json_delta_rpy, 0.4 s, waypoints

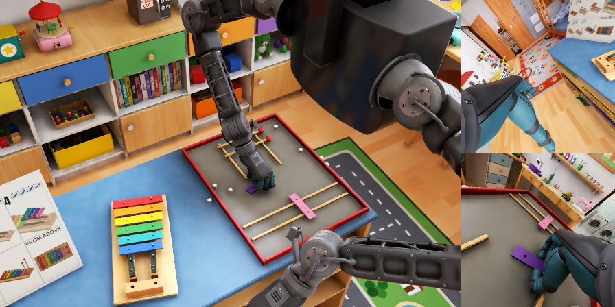R 110 -167 1, 1 2 -100, -22 97 1, 14, tips 17 24 106, 18 62 107, 7 44 74, -10 40 66. L 429 319 239, 0 0 -100, -100 0 0, 96, tips 15 12 123, 21 -106 124, 4 -106 125, -13 -107 122. Camera 716 664 1171, -36 -61 -71, -86 50 1

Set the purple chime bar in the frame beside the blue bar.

{"right": {"position": {"x": 0.1, "y": -1.2, "z": -2.0}, "grip": 0.00, "thumb": {"thumb_x": 1.0, "thumb_y": 11.1, "thumb_z": -2.4}, "index": {"index_x": 1.2, "index_y": -7.3, "index_z": -3.5}, "middle": {"middle_x": 0.0, "middle_y": 0.1, "middle_z": -4.7}, "ring": {"ring_x": 0.0, "ring_y": 0.0, "ring_z": -3.8}}, "left": {"position": {"x": 0.1, "y": -0.3, "z": 0.0}}}
